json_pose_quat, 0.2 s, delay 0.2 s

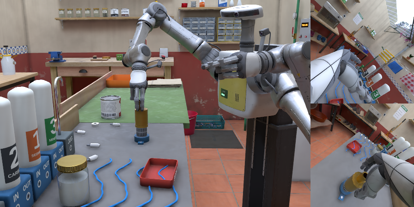R 554 -11 157, 0 0 -100, 43 90 0, 69, tips 12 8 134, 26 94 135, 7 94 135, -11 43 71. L 484 420 366, 83 -55 -11, -56 -83 0, 73, tips 9 10 133, 17 -112 134, 7 -47 81, -11 -44 72. Base. Camera 900 1162 457, -32 -92 -23, -94 33 -1
{"right": {"position": [0.554, -0.011, 0.157], "rotation": [0.002, 0.219, 0.976, -0.002], "gripper": 0.069, "thumb": [0.012, 0.008, 0.134], "index": [0.026, 0.094, 0.135], "middle": [0.007, 0.094, 0.135], "ring": [-0.011, 0.043, 0.071]}, "left": {"position": [0.484, 0.420, 0.366], "rotation": [0.192, 0.713, -0.217, 0.638], "gripper": 0.073, "thumb": [0.009, 0.010, 0.133], "index": [0.017, -0.112, 0.134], "middle": [0.007, -0.047, 0.081], "ring": [-0.011, -0.044, 0.072]}, "base": [0.000, 0.000, 0.000]}

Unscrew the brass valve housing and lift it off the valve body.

{"right": {"position": [0.555, -0.010, 0.131], "gripper": 0.059, "thumb": [0.013, 0.012, 0.134], "index": [0.025, 0.086, 0.135], "middle": [0.007, 0.087, 0.135]}, "left": {"rotation": [0.192, 0.713, -0.218, 0.638], "gripper": 0.074, "index": [0.017, -0.112, 0.135]}}
